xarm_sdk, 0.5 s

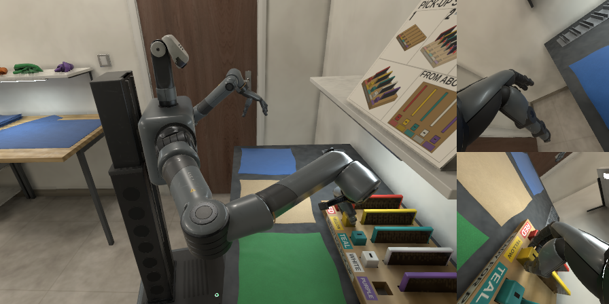R 556 -353 859, 34 -6 -94, 18 98 1, 25, tips 16 26 123, 25 67 124, 6 66 125, -14 43 57. L 451 380 951, 0 0 -100, -100 0 0, 96, tips 17 13 122, 29 -106 123, 6 -107 125, -18 -107 121. Base. Camera 140 -881 1379, 11 89 -45, 99 -15 -5
right.set_servo_cartesian([556.0, -353.4, 859.3, 179.7, 20.2, 169.5])
right.set_gripper_position(218)
right.move_thumb(16.3, 25.5, 123.5)
right.move_index(25.3, 66.7, 124.3)
right.move_middle(5.6, 66.5, 124.5)
right.move_ring(-13.5, 42.7, 56.6)
left.set_servo_cartesian([450.8, 379.7, 950.8, 179.9, 0.0, -90.0])
left.set_gripper_position(850)
left.move_thumb(16.9, 12.6, 122.0)
left.move_index(29.1, -106.0, 123.5)
left.move_middle(5.6, -106.9, 124.6)
left.move_ring(-18.0, -107.0, 121.0)
base.move(0.0, 0.0, 0.0)

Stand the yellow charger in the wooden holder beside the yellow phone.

right.set_servo_cartesian([556.2, -353.5, 849.2, 179.7, 20.2, 169.5])
right.set_gripper_position(89)
right.move_thumb(18.6, 45.0, 117.9)
right.move_index(24.4, 57.6, 122.0)
right.move_middle(5.6, 56.7, 120.8)
right.move_ring(-13.4, 42.3, 56.6)
left.set_servo_cartesian([450.8, 379.9, 950.8, 180.0, 0.0, -90.0])
